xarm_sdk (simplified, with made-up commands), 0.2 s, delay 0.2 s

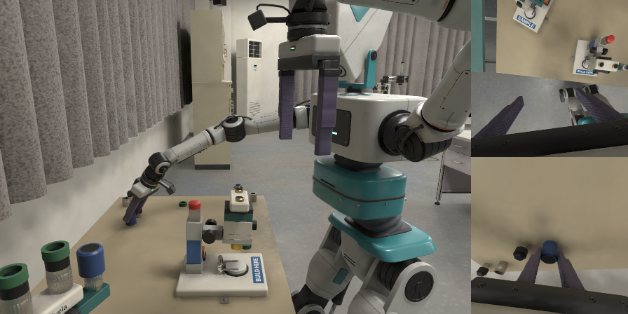R 736 -374 776, 44 -30 -84, 57 82 0, 38. L 401 330 1178, 0 0 -100, 0 -100 0, 128. Base. Camera 666 843 1284, -26 -94 -24, -96 27 0
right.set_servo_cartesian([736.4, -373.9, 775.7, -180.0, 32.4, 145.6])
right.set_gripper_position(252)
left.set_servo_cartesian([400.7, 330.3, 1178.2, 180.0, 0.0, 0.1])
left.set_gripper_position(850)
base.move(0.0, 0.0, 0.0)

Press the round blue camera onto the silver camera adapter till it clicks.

right.set_servo_cartesian([691.6, -326.6, 842.8, -180.4, 32.2, 144.1])
right.set_gripper_position(0)
left.set_servo_cartesian([400.5, 330.4, 1178.3, 180.0, 0.0, 0.1])
base.move(0.2, 0.0, 0.0)
